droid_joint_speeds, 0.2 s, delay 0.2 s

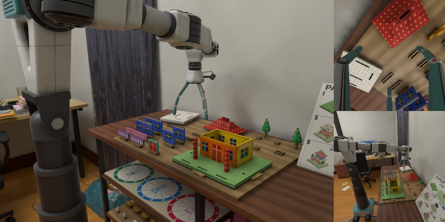R joints 80 -3 -96 29 -90 78 19, 673 65 90, 0 1 -100, -97 -25 0, 175, tips 0 -96 199, 83 48 199, -83 48 200. Torso joints 457. Base. Camera -214 -783 432, 62 74 -26, 76 -65 -4

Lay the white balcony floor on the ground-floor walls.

[0.01, 0.05, 0.00, 0.10, 0.00, 0.00, 0.05, 0.00, 0.000, 0.000, 0.000, 0.000, 0.000, 0.000, 0.000, 0.000, 0.000, 0.000, 0.079, 0.244, 0.01]
